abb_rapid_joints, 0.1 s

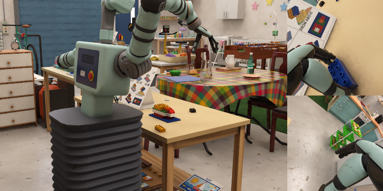R joints 28 147 3 126 136 -72 85, 372 -310 434, 0 0 -100, 91 -42 0, 81, tips 13 -10 103, 18 89 104, 3 90 105. L joints -14 80 -6 82 138 -51 -59, 343 548 17, 0 -1 -100, -81 59 0, 68, tips 13 0 105, 18 -87 105, 4 -75 105. Torso joints 249. Base. Camera -724 -1472 563, 54 82 -21, 83 -55 0
T_ROB_R: MoveAbsJ [27.8,146.8,2.5,125.7,136.4,-71.5,85.4], vmax, fine, tool0;
T_ROB_R: g_MoveTo 80.6;
T_ROB_R: Set_thumb [12.6,-10.4,103.3];
T_ROB_R: Set_index [17.8,89.0,104.3];
T_ROB_R: Set_middle [3.4,89.6,105.3];
T_ROB_L: MoveAbsJ [-13.6,79.7,-6.2,82.4,137.9,-51.1,-59.4], vmax, fine, tool0;
T_ROB_L: g_MoveTo 68.1;
T_ROB_L: Set_thumb [12.9,-0.4,105.0];
T_ROB_L: Set_index [17.7,-86.7,105.1];
T_ROB_L: Set_middle [3.8,-75.5,105.5];
Set_torso [249.0];
Set_base [0.0,0.0,0.0];

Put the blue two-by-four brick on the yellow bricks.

T_ROB_R: MoveAbsJ [28.4,146.8,2.4,125.5,136.9,-72.0,85.2], vmax, fine, tool0;
T_ROB_R: Set_thumb [12.6,-10.3,103.3];
T_ROB_L: MoveAbsJ [-17.5,84.1,-3.8,85.7,141.2,-49.4,-59.2], vmax, fine, tool0;
T_ROB_L: g_MoveTo 64.0;
T_ROB_L: Set_thumb [12.8,-2.6,105.0];
T_ROB_L: Set_index [17.6,-87.3,105.0];
T_ROB_L: Set_middle [3.8,-71.9,105.5];
Set_torso [246.8];
Set_base [0.1,0.2,0.0];
